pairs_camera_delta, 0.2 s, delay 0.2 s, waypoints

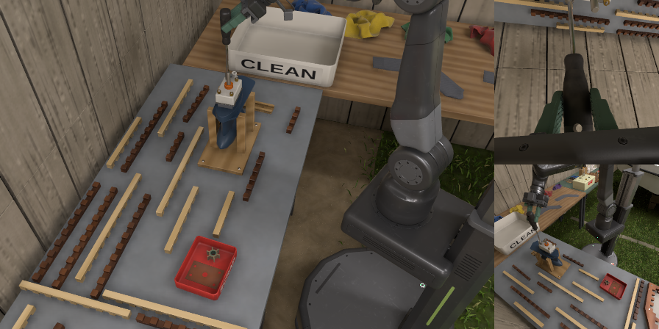R -54 -383 1261, -75 45 49, 0 74 -67, 31. Base. Camera 1115, 0 -67 -74

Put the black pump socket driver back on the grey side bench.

position x=+0 y=-1 z=-1 rotation rx=-0.5 ry=+2.3 rz=+2.5 grip=-31 | base forward=+0 left=+1 turn_left=+0.0
